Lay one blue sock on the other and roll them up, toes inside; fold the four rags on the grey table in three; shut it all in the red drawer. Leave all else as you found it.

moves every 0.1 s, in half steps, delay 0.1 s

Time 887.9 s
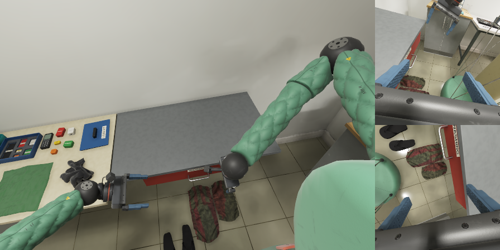C549 R529701347495596528485472595110e624592396 L449687329591537516517500401108e351611216

L503496498
hold
hold
hold
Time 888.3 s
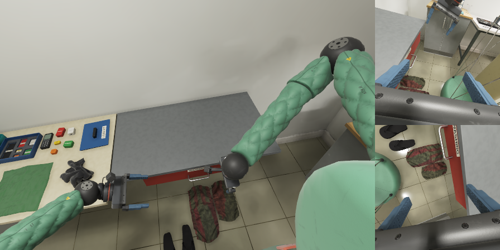C549 R529701347495596528486472595110e624592396 L450687328591538516517500401108e351611216

hold
hold
hold
hold
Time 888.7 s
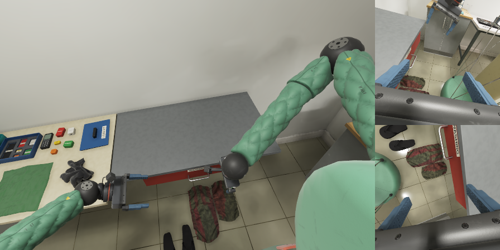C549 R529701347495596528486472595110e624592396 L450687328591538516517500401108e351611216

done
